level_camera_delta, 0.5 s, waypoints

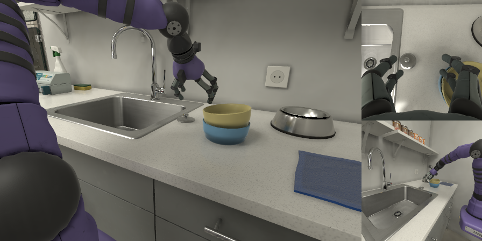R 54 125 647, 29 78 55, 88 0 -47, 93, tips 18 -59 147, 18 50 147, -18 49 147, -18 -51 146. Camera 1145, 0 32 95, 100 -1 0

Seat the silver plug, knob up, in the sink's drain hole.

R467529549499490501463t500518500i500478500m500477500r500523500
